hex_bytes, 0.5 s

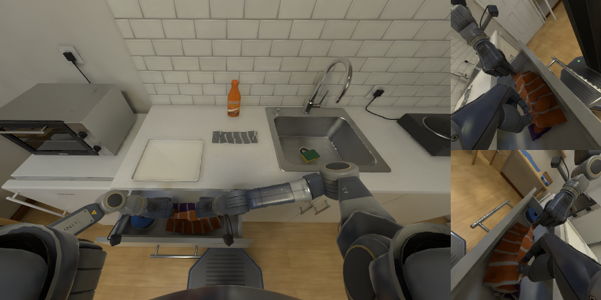R -74 667 180, 1 99 16, -100 1 1, 0, tips 15 38 125, 16 52 126, 6 45 63, -10 43 56, -22 42 51. L -241 671 179, 0 99 16, -100 0 1, 0, tips 15 -39 124, 16 -55 125, 7 -45 63, -10 -43 56, -22 -42 51. Base. Head 0 52. Camera 1540, 0 78 62, 100 0 0

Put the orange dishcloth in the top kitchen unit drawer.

6828038EA80771E801FFA8008008008008008008008008008008008008008008006808048E87FF723804FFF800800800800800800800800800800800800800800800800800800800800
